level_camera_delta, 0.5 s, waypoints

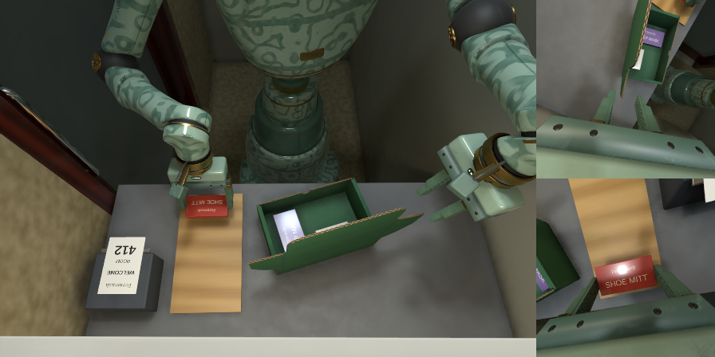R -154 683 271, 0 95 -31, -100 0 -1, 94. L 255 506 198, -27 96 -3, -27 -5 96, 35. Base. Camera 1597, -2 90 44, 100 2 0

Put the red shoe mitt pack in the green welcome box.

R591458447501479500497 L500500500 B500500500
